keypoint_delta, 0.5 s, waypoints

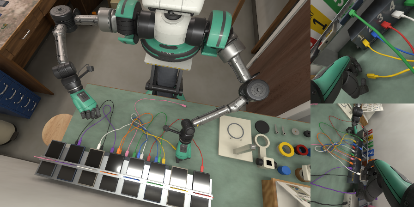R -298 674 253, -22 92 -31, 80 -1 -60, 15, tips 17 26 106, 18 68 108, 6 43 74, -10 40 66, -22 39 60. L 129 911 117, 9 100 4, 20 -6 98, 11, tips 17 -28 106, 18 -65 107, 7 -44 74, -10 -41 65, -22 -39 59. Base. Camera 909, 0 91 42, 100 0 0

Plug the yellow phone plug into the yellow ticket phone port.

R500500500496500502503500497t501500500i500500500m500500500r500500499l501500500 L500493500501500504499500495t500500500i499499501m500500500r500500501l501500501
